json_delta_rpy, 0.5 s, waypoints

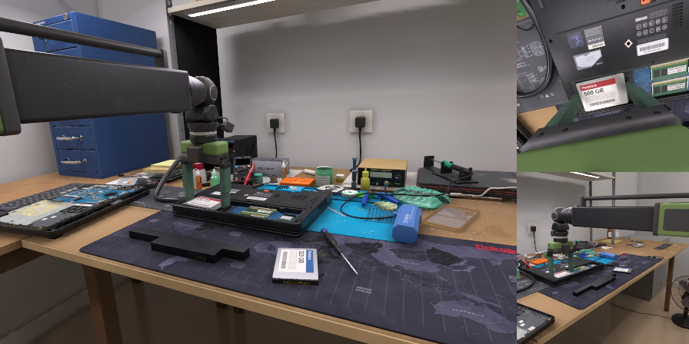R 683 -530 43, 3 3 -100, -74 -67 -4, 99. Camera -52 -419 272, 92 -31 -22, -33 -94 -5

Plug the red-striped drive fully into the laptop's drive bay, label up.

{"arm": {"position": {"x": -2.3, "y": -1.8, "z": -0.1}, "grip": 1.00}}
